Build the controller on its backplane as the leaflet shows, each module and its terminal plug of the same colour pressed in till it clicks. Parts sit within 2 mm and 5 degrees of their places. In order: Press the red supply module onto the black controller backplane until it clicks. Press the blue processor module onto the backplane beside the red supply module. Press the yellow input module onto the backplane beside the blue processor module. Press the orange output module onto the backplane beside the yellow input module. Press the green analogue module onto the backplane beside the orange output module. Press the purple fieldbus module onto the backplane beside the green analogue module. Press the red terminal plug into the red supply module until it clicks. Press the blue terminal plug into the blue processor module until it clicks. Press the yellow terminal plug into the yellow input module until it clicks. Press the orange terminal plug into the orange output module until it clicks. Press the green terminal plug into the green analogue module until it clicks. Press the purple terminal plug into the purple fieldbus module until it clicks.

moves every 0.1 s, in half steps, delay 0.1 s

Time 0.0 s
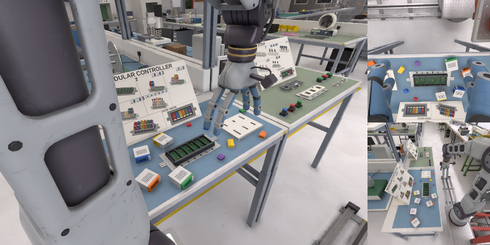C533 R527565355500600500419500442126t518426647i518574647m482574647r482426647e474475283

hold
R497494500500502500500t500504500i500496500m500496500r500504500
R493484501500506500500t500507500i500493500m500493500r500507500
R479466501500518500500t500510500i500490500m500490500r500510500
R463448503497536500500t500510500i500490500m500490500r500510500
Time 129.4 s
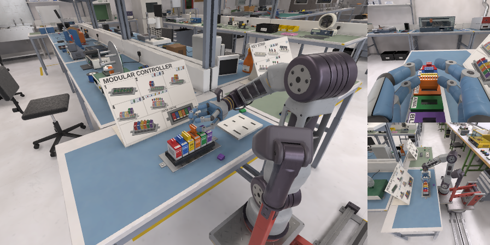C533 R505597398420512442441499581019t518482647i518517647m482523647r482477648e574540357

R497504497m500464483r500537482
R493508496500500497500m500463483r500538482
R492512494m500462482r500538481
R493512496m500461481r500539480
R496510499r500540480
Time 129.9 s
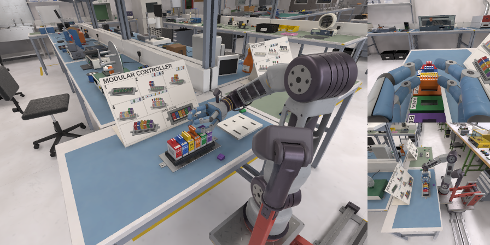C533 R504598397420513442441500581019t518482647i518517647m482523647r482477648e574540357

R499508499m500460480r500541479
R500508500
R500510500
R499512499
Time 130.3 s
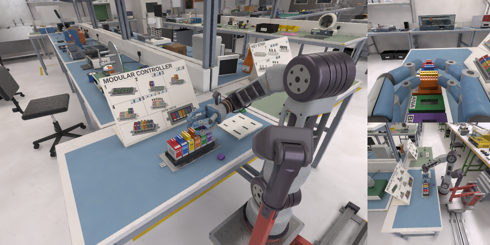C533 R503600397420513442441500581019t518482647i518517647m482523647r482477648e574540358

R499512499
R499514499
R499516499
R499516499
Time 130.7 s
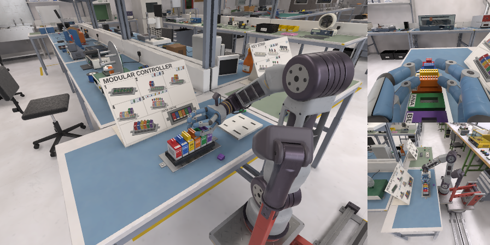C533 R503601397420513442441500581019t518482647i518517647m482523647r482477648e574540359

hold
R499508501
R497504500
hold
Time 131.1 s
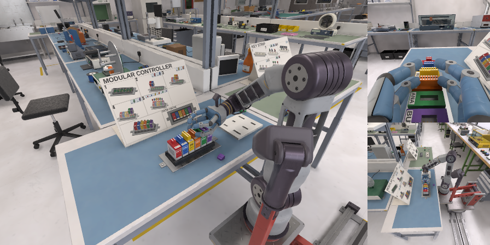C533 R504602397420513442441500581019t518482647i518517647m482523647r482477647e574540360

R499504499
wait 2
R496504499t500496500i500504500m500463481r500537481
Rt500492500i500508500m500467483r500533483
R496504499t500490499i500511500m500471484r500529484
